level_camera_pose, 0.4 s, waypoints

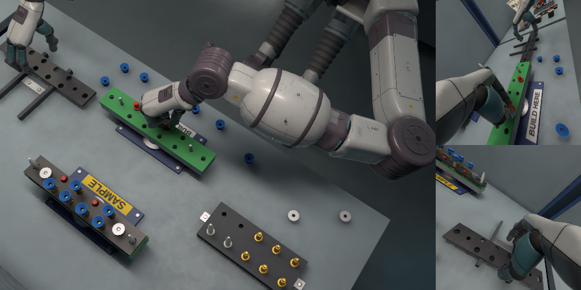R -471 979 761, 0 100 0, -59 0 -81, 71, tips 22 12 154, 30 104 155, 6 104 155. L -114 965 548, 0 100 -2, 100 0 9, 0, tips 21 -44 153, 24 -72 155, 9 -55 79. Base. Camera 1058, 2 89 45, 100 -2 0
R382745440500600500441500419071t500500500i500500500m500500500 L471741387500600498600500509000t500500500i500500500m500500500 B500500500

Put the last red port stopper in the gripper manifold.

L471742387500600498600500509003t500503500i499497500
